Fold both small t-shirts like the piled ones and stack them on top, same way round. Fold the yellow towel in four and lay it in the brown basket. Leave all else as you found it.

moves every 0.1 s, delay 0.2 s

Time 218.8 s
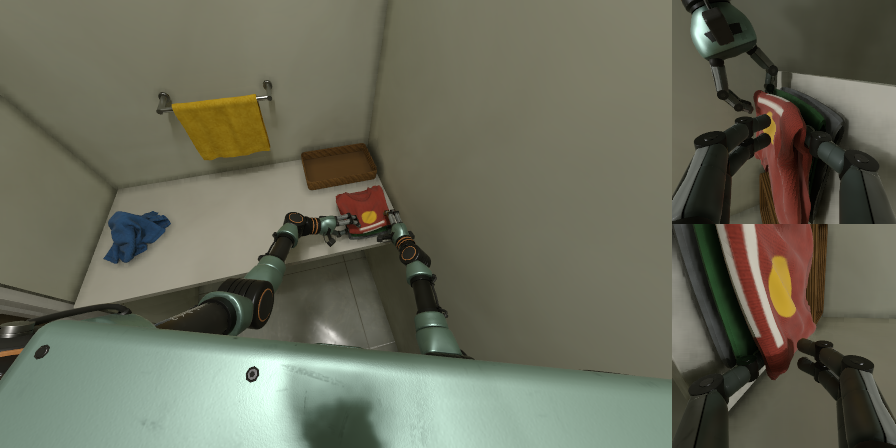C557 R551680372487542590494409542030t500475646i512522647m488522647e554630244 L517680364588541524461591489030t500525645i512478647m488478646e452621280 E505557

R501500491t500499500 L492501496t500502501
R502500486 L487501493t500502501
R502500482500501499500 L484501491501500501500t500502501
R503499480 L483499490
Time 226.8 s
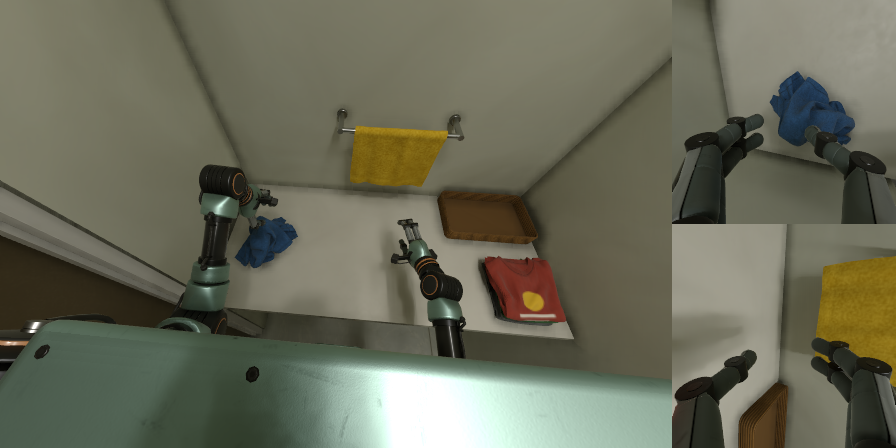C557 R555658343488543590493410542060t500461646i512538647m488538647e556628210 L444645356507594534484534407045t500532646i512470647m488470646e431626265 E505557

hold
hold
hold
hold
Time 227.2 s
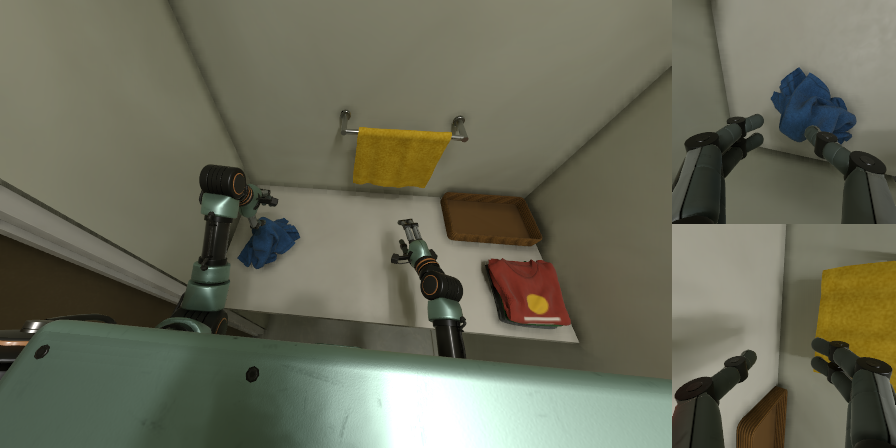C557 R555658343488542590494409542060t500461646i512538647m488538647e553628212 L443645356507594534483534408045t500532646i512470647m488470646e428626267 E505557

L501505499499503501500t500495500i500505500m500505500
L506510496497507502500
L510515494495510502500t500495500i500505500
L512519494494513503500t500495500i500505500m500505500
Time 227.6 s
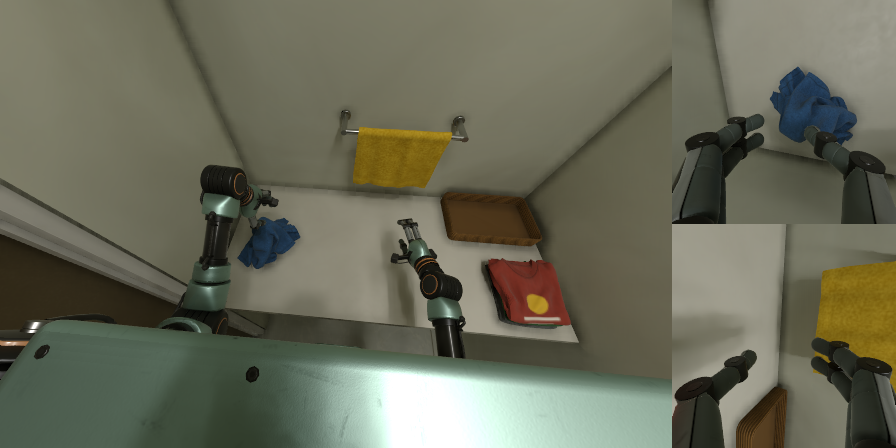C557 R555658343488543590494410542060t500461646i512538647m488538647e554628212 L444647356507594533481533408042t500530646i512472647m488471646e429626266 E505557

L512521494494514503500t500497499i500502499m500501500
L511522494494514503500t500490497i500508498m500507498
L511522494494514504500t500497500i500502500m500501500
L511522494494514504500t500492498i500506499m500506499
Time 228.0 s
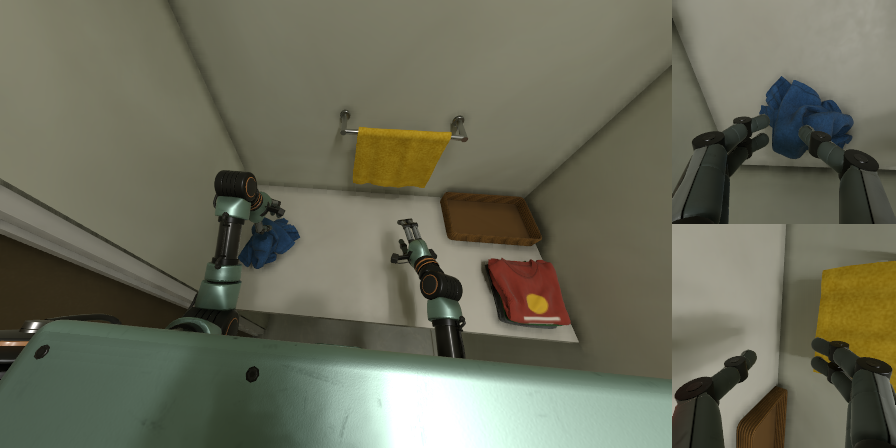C557 R555658343488542590494409542060t500461646i512538647m488538647e553628212 L448655354508597523463524410031t500525645i512477646m488476646e434627267 E505557

L511524494494514503500t500503501i500498501m500500501
L509526495494514503500t500503501
L508528496494513504500m500498501
L506528497495512503500
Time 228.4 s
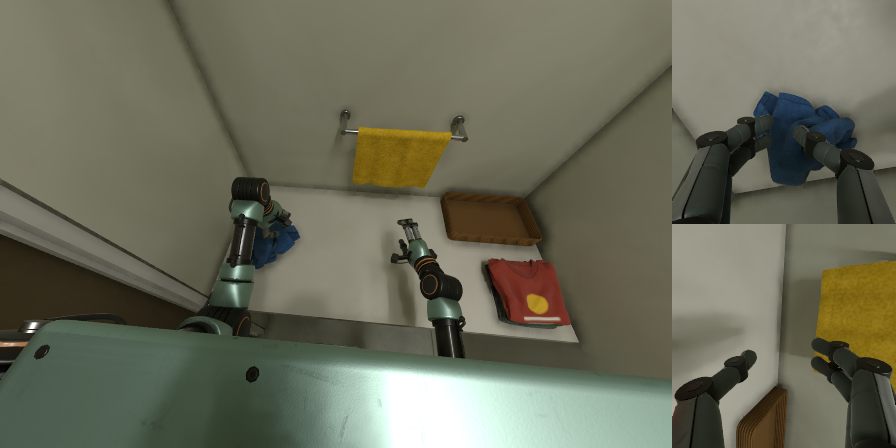C557 R555658343488543590494409542060t500461646i512538647m488538647e553628212 L452665351507599513444514418023t500520644i512480646m488480646e440627267 E505557

L504529497496511503500
L501529498496510502500
L501523499497507502500
L500516499498505501500
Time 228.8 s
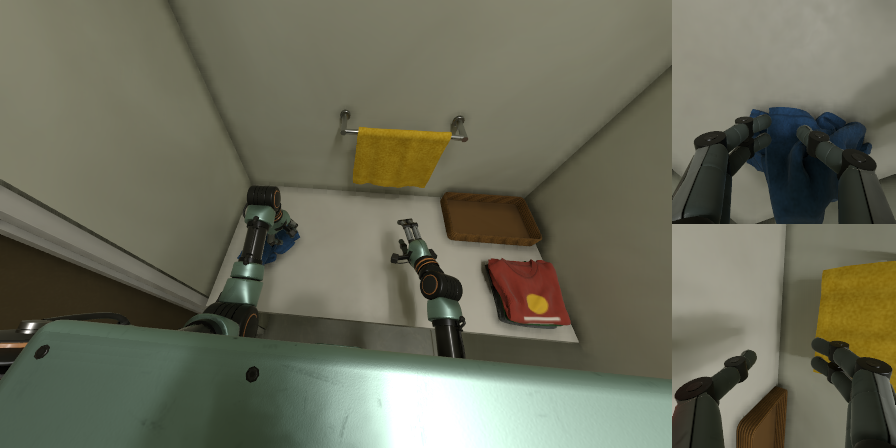C557 R555658343488543590494409542060t500461646i512538647m488538647e553628212 L454677350503600505431506428028t500523645i512478647m488478647e444627268 E505557

L501507499
hold
L500499499
hold
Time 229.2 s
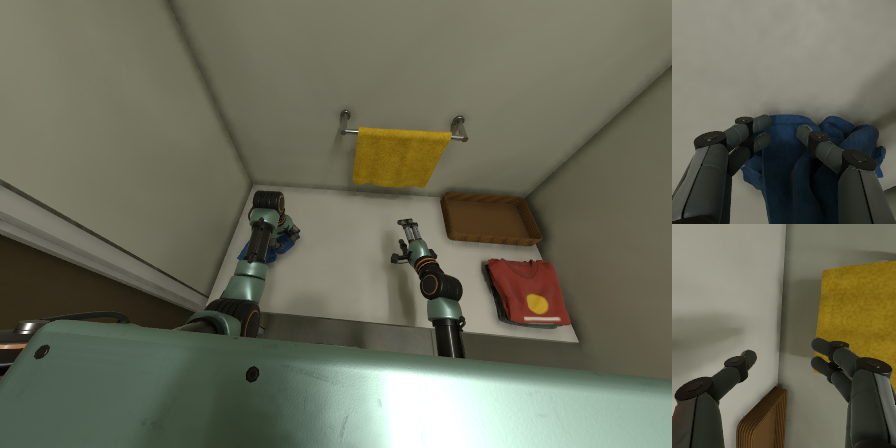C557 R555658343488543590494409542060t500461646i512538647m488538647e553628212 L455684350502600502426503432028t500523645i512478647m488478647e445626270 E505557

hold
L499502499
L499505500
L498509500
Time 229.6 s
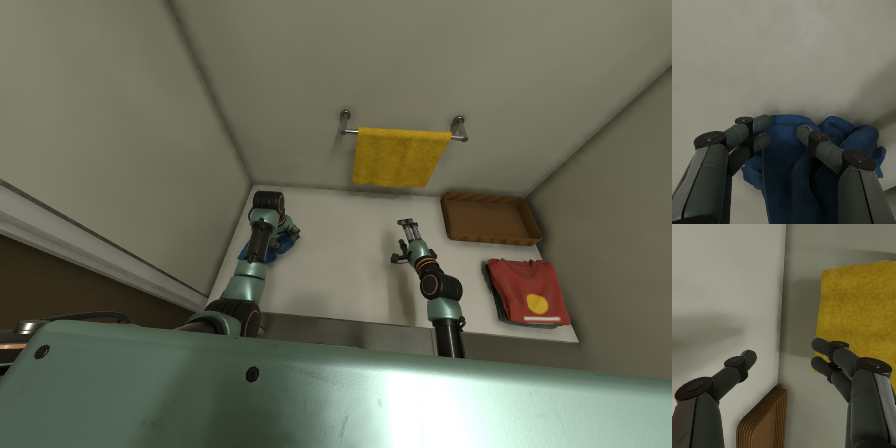C557 R555658343488542590494409542060t500461646i512538647m488538647e553628212 L455684350502600502426503432028t500523645i512478647m488478647e445626270 E505557

L498511501
L498513500500500501500
L498512500
L498509500
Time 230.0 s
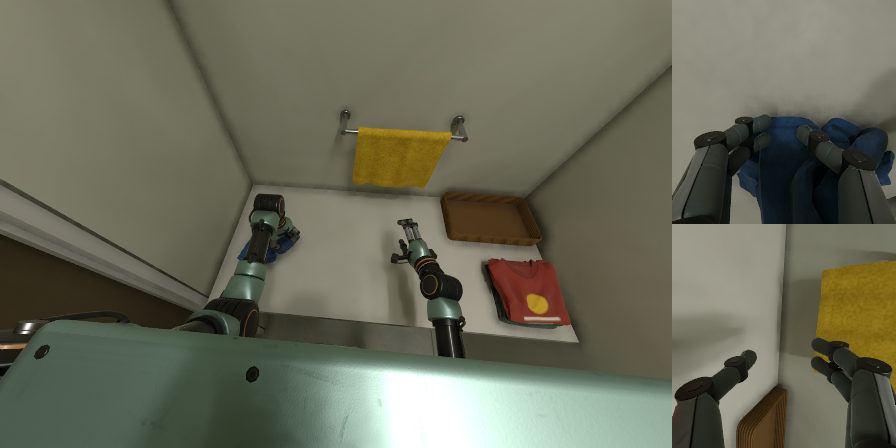C557 R555658343488543590494409542060t500461646i512538647m488538647e553628212 L454688351502600502426503432028t500523645i512478647m488478647e444626270 E505557

L498507500
L499503500
hold
hold
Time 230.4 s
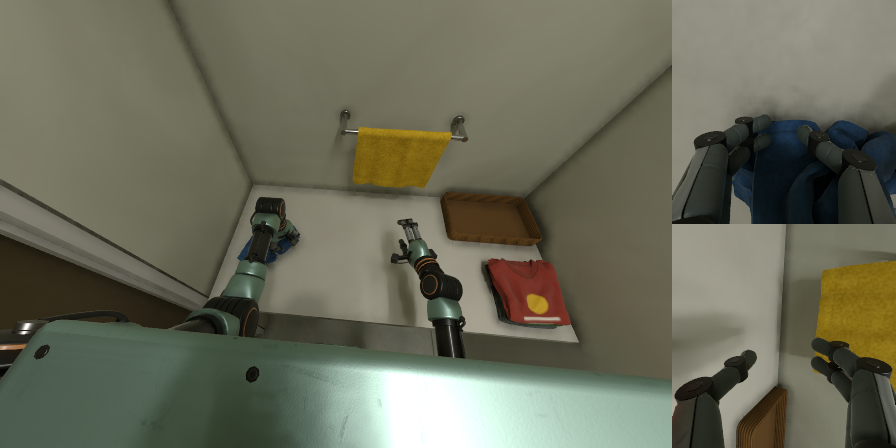C557 R555658343488542590494409542060t500461646i512538647m488538647e553628212 L453692351501600502426502432028t500523645i512478647m488478647e444626271 E505557

hold
hold
L500500499
L500501499
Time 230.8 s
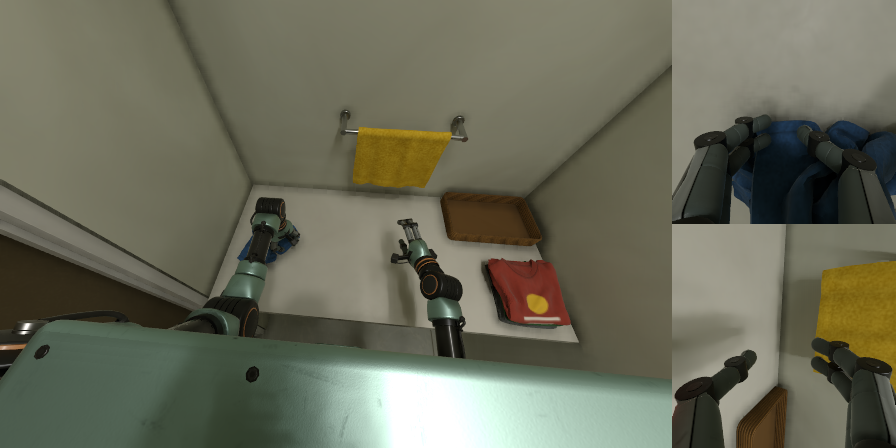C557 R555658343488542590494409542060t500461646i512538647m488538647e553628212 L453692351501600502426502432028t500523645i512478647m488478647e444626271 E505557

L500502499
L500502500
L500502500
L500501499
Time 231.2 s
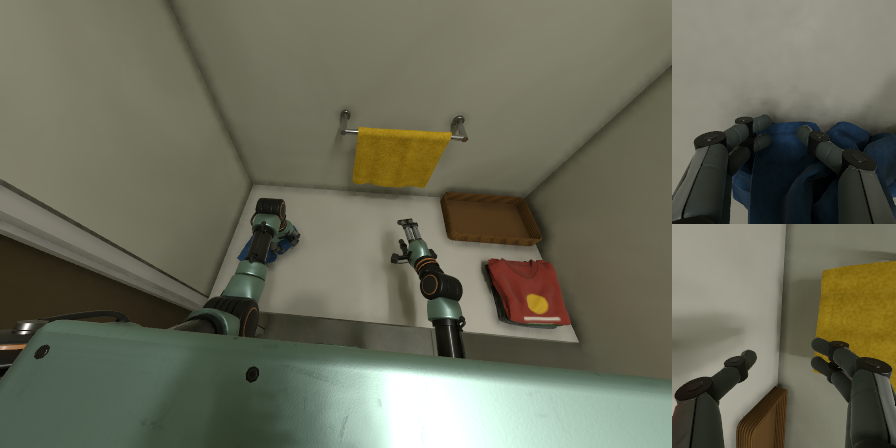C557 R555658343488542590494409542060t500461646i512538647m488538647e553628212 L453693351501600502426502432028t500523645i512478647m488478647e444626271 E505557

hold
L500501499
hold
hold
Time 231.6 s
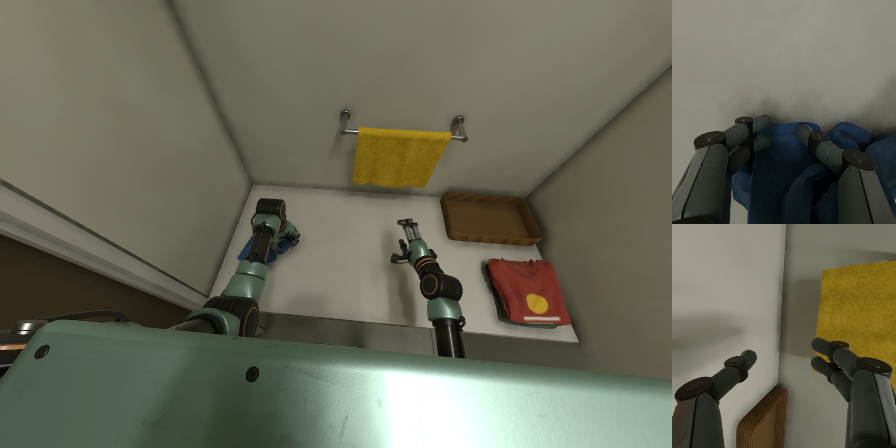C557 R555658343488542590494409542060t500461646i512538647m488538647e553628212 L453693351502600502426502432028t500523645i512478647m488478646e444626272 E505557

hold
Lt500495500i500505500m500504500
L499502499500500499500
hold
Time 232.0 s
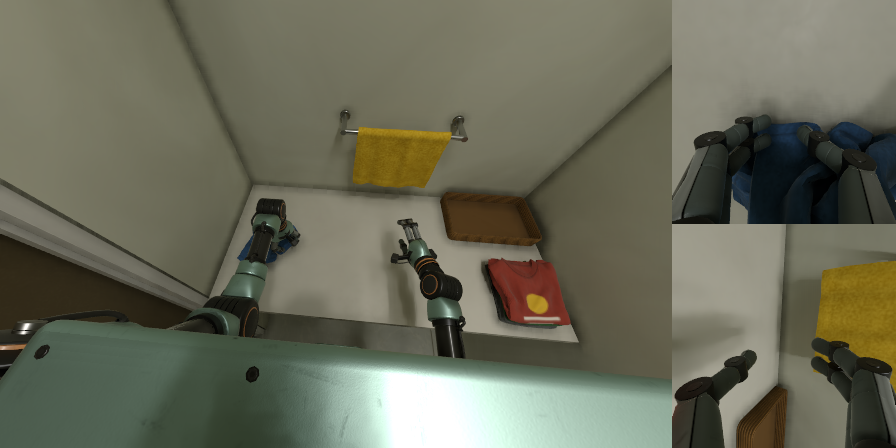C557 R555658343488542590494409542060t500461646i512538647m488538647e553628212 L453693351502600502426502432027t500523645i512478647m488479646e444625272 E505557

L499502498t500495500i500505500m500504501
L500502498501500500500t500495500i500505500
L500502498501500499500i500505500m500504500
Lt500495500i500505500m500505500
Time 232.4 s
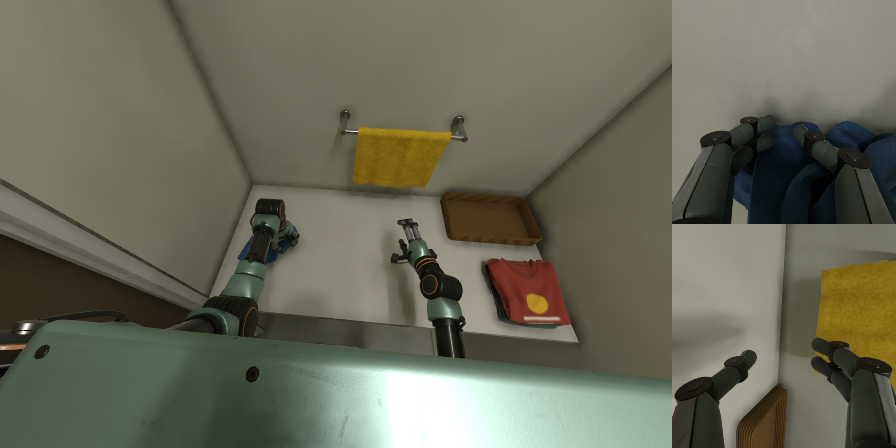C557 R555658343488542590494409542060t500461646i512538647m488538647e553628212 L453693352502600503426504432017t500517645i512484647m488482646e444626272 E505557

Lt500495500i500505500m500505500
L499503497500500499500t500495500i500505500
Lt500495500i500505500m500505500
Lt500495500i500505500m500505500
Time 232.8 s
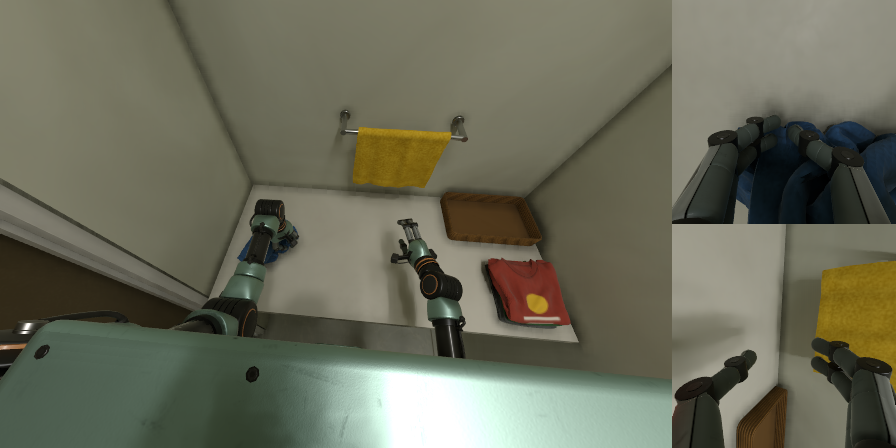C557 R555658343488542590494409542060t500461646i512538647m488538647e553628212 L453693352503600504426505432007t500512645i512489647m488486647e443626271 E505557

L499503498500500500500t500495500i500506500m500505500
Lt500495500i500506500m500501500
L499503498t500499499i500507499
Lt500493497i500507497m500506498
